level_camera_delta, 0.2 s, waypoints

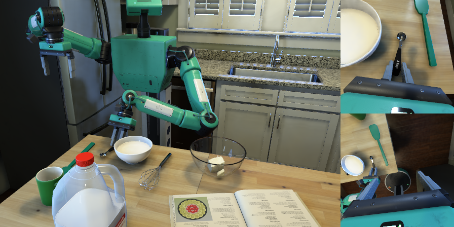R -431 269 1046, 0 100 0, -95 0 32, 110. L -228 574 1031, -24 82 -52, -91 -1 41, 23. Camera 591, 0 38 92, 100 -1 0

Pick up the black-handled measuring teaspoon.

R500500500500500500500 L500500499500500500477
